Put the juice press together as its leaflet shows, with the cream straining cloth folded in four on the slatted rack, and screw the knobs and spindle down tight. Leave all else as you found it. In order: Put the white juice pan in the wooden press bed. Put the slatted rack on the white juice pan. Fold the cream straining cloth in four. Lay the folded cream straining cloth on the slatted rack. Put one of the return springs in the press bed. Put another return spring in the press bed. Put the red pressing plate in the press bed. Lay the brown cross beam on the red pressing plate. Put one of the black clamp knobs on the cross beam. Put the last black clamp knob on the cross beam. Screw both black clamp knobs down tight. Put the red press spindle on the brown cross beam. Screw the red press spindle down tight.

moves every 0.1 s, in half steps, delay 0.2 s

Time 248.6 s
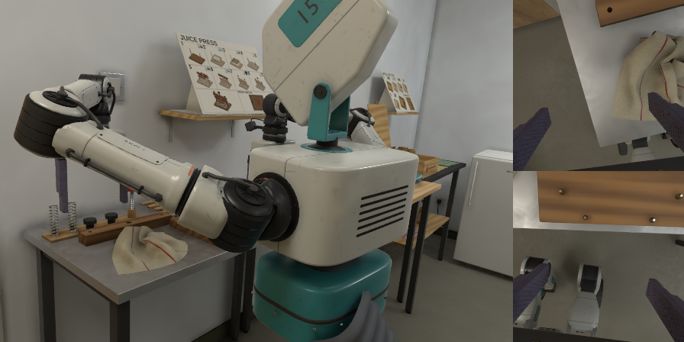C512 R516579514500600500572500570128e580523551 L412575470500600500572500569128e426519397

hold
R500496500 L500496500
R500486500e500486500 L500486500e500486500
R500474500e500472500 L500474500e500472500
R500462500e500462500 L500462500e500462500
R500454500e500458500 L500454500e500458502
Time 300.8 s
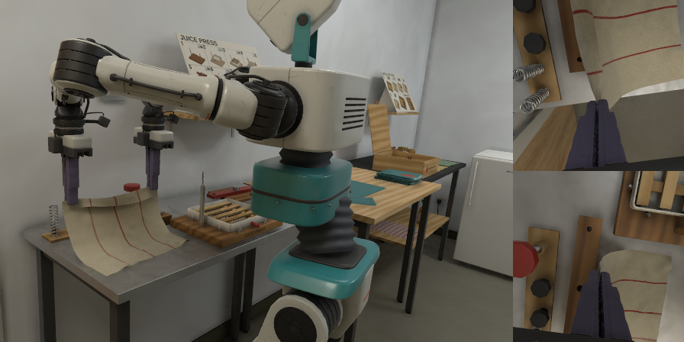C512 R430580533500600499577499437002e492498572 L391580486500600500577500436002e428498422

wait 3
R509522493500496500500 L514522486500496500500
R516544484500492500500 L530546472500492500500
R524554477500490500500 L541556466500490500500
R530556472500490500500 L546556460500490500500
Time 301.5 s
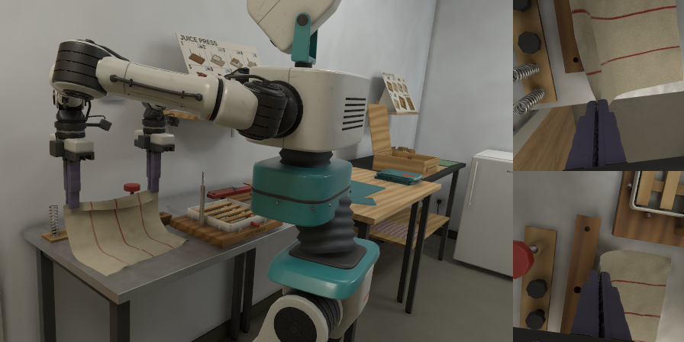C512 R431583532500600499579499438002e492498572 L393583484500600500579500438002e428498421

R543552466 L555552455500494498500
R555544457500498500500e502502502 L561544454
R559536456e500494498 L561536456
R559532458e499498496 L559534458
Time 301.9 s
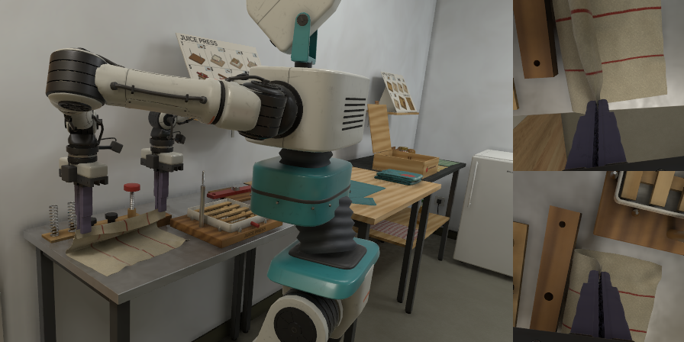C512 R439595525500600500582500443002e492503573 L404595475500600500582500443002e430502411

R550534465e497510495 L550534465
R541534472e497512495 L541536472
R529534480 L529534480
R518534486 L518534486
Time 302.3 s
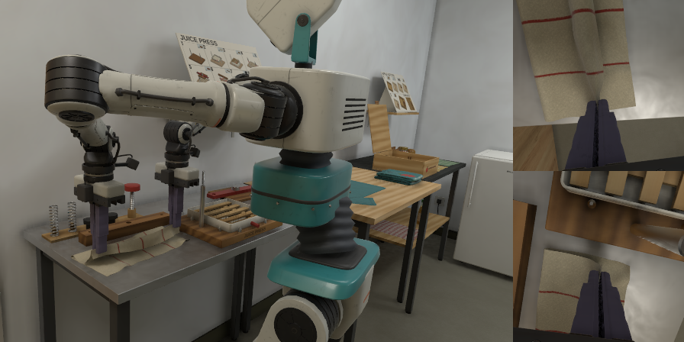C512 R452604516500600500582500443002e491504571 L417604467500600500582500443002e435506400

R507532493 L507532493
R500528500500500500510 L500528500500500500510
R502516500 L502516500
R509504495500500500522 L507504495500500502522
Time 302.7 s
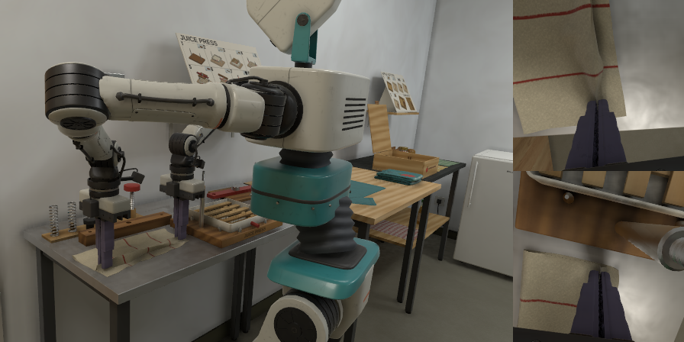C512 R455610514500600500582500443002e490507570 L420610465500600500582500443002e435508399

R511502492 L512504490
R511502492500500500520 L514504488500500500520
R513502492 L514504490
R513502492 L512504490
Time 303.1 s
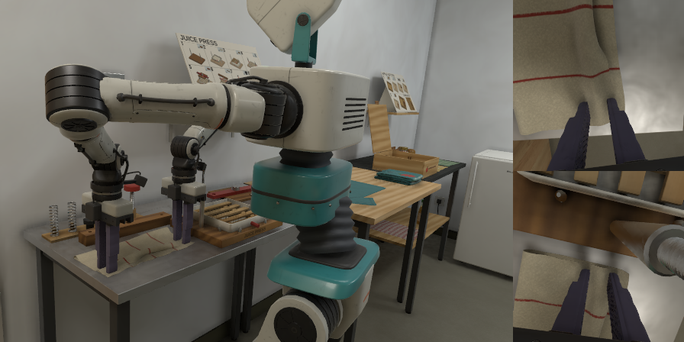C512 R457611513500600500582500443036e490507569 L422611464499600500582501443035e435509398

R507498495 L507500493
R502496498 L505498495
hold
hold
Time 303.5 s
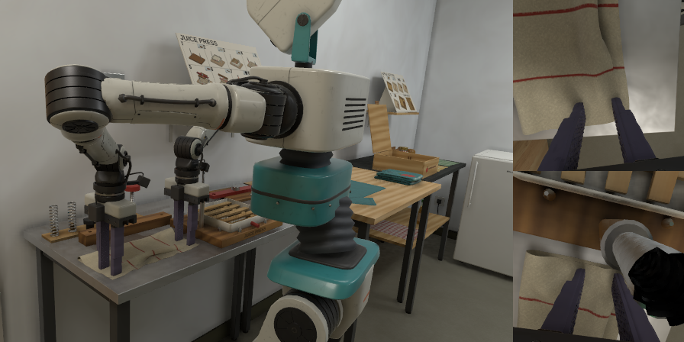C512 R458611512500600500582500443036e490507569 L424611462499600500582501443036e436509396

hold
R498468500 L498466502
R498432500500500500514 L500438502500504500524
R493404493500496500500 L501450504500524500500
R488388488500494500500 L503478507498548498500
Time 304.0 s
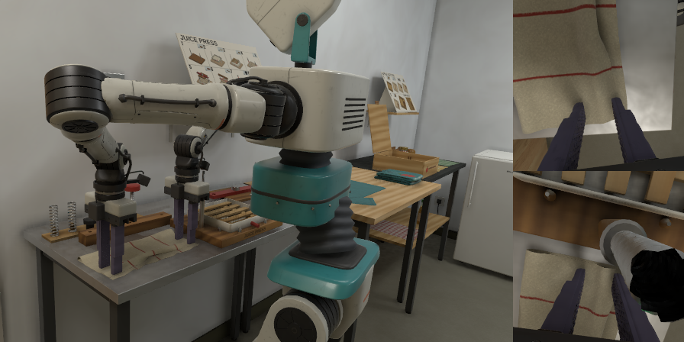C512 R458605511500600500582500443036e491502571 L423606462499600500582501442036e438507394

R484380496500494500500 L502488512498566500500
R489380506500494498500 L504490515500574500500
R501382524500494498500 L506490515500576500500e494492511
R510390544e541442536 L506492515500576500500e494488515
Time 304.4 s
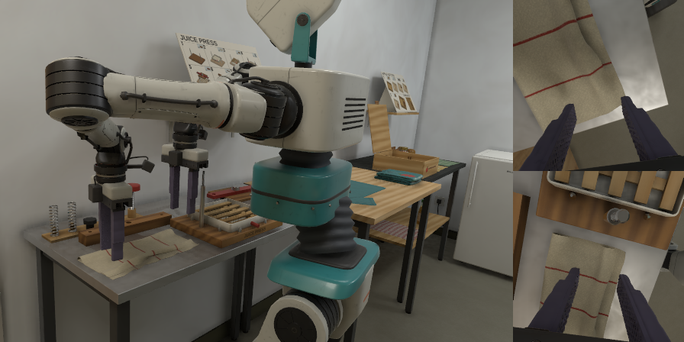C512 R456584510499600500584500446050e493493572 L424600464500600500559500419060e437506395

R524406568 L506492517500578500500e491490517
R536422584 L506492517500578500500
R547446596 L506494517500576500500
R556464603 L506494517500576500500
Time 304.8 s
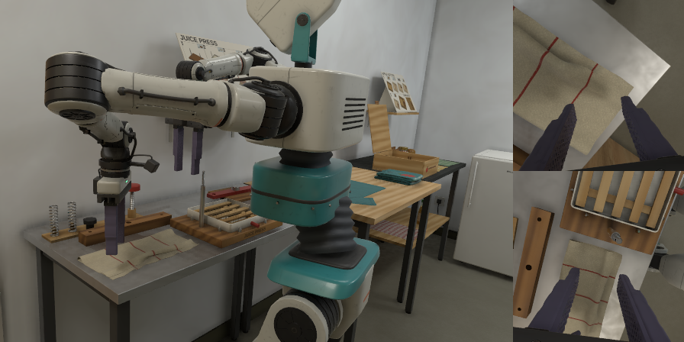C512 R459557522500600500585500448050e506478584 L425598468500600500495500400060e435504399

R564480604 L506494517500578500500
R570490603 L508494517500578500500e494492515
R574498602e606516564 L508496517500576500500e491490517
R576504600e609520556 L506496517500576498500e494494515
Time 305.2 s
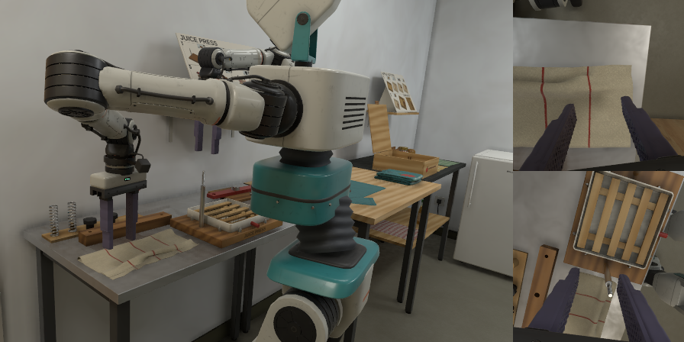C512 R470550542499600499586500448050e520478598 L426597471500600500446500416060e434504401

R581508597e614530549 L506496517500578498500e492494515
R584512593e618538539 L506496517500578500500e492494515
R588512590 L506496517500576500500e494496515
R593514586 L506496517500576500500e494498513
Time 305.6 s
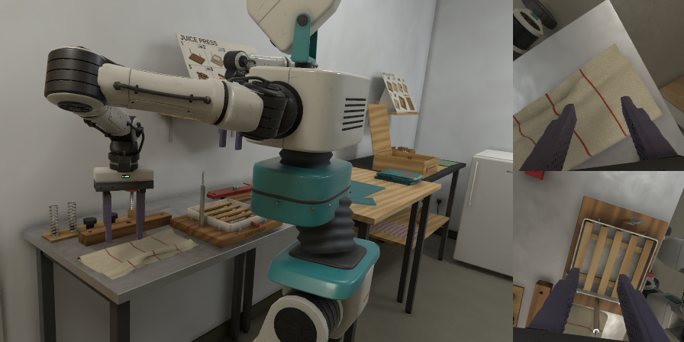C512 R486550564499600499586500448050e545483612 L428596475500600500408500461060e432502405

R598516579 L506498517500578500500e494498515
R600514575 L507498519500578500500e494498515
R605514570 L507498519500576500500e494496515
R608512564 L506500517500576500500e495494520
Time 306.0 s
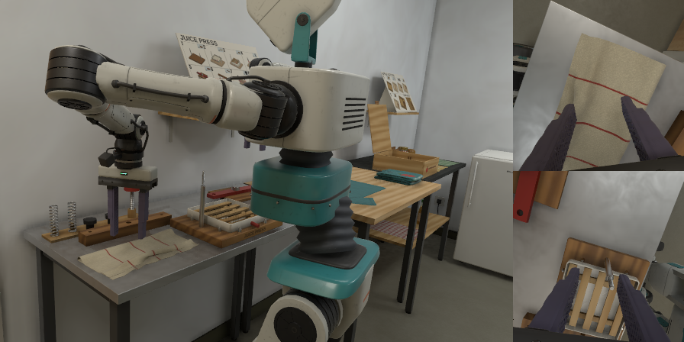C512 R506552583499600499586500448050e574495616 L429595479500600500402500520060e431501409

R611510555 L506500517500578500500
R609508546 L508498517500578500500
R588504533 L506498517500576500500
R562502521e546522462 L506502517500576500500
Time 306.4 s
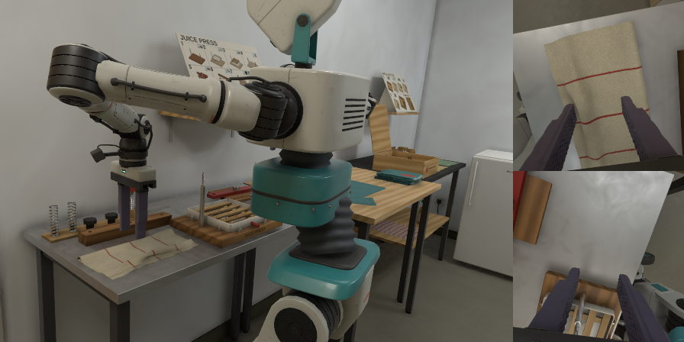C512 R530555597499600499586500448050e600512609 L430595483500600500430500572060e430501413

R532502513 L506504517500578500500
L506502517500578500500
L505502519500576500500e497494524
R500500500 L506504517500574500500
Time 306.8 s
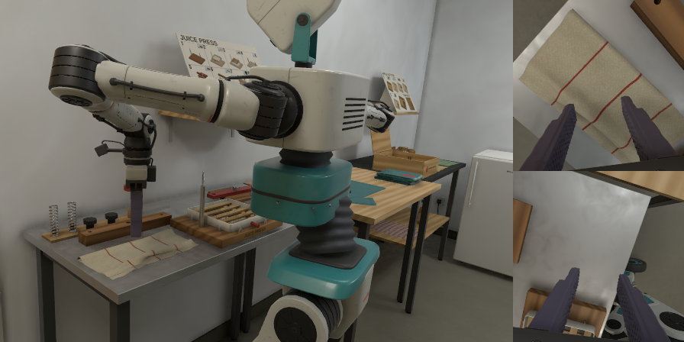C512 R544555602499600499586500448050e612520600 L432595487500600500491500600060e428501418

L504506513500566500500
L505506511500554500500
L503504508500540500500
L501502506500526500500
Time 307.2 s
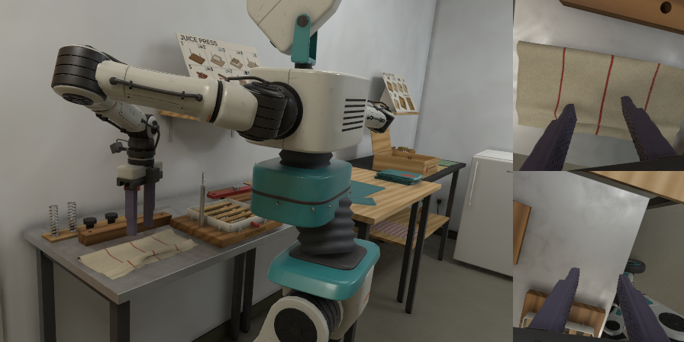C512 R544555602500600499586500448050e612520600 L433596490500600500538500593060e428501421

L500502502500512500500
hold
hold
L504526499500502500500
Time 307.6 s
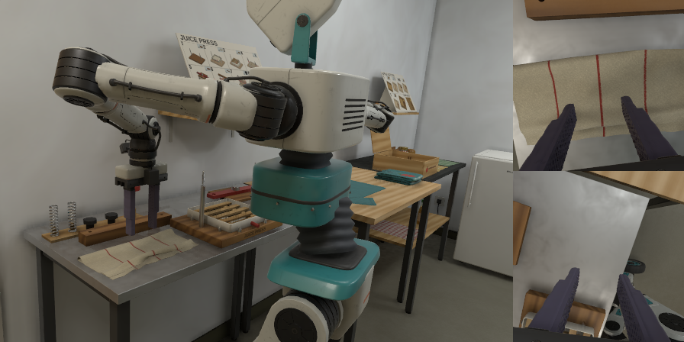C512 R544555602500600500586500448050e612520600 L433597492500600500557500582060e427501422

L506552499500506500500
L506558499500508500500
L504552499500506500500
L502538500
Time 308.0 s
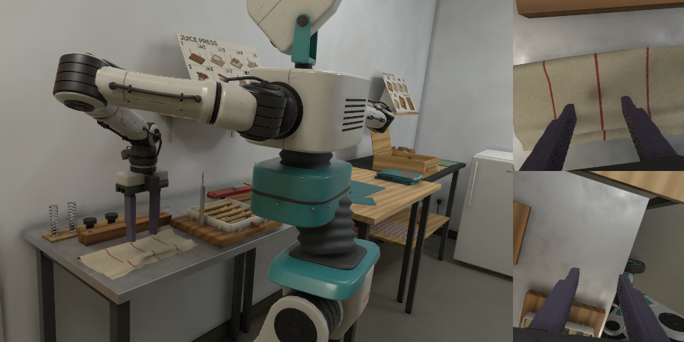C512 R544555602500600500586500448050e612520600 L434604492500600500560500580060e426506424

L500524500502502500487
L498512502
L498506502500500500490
L498506502500500500490
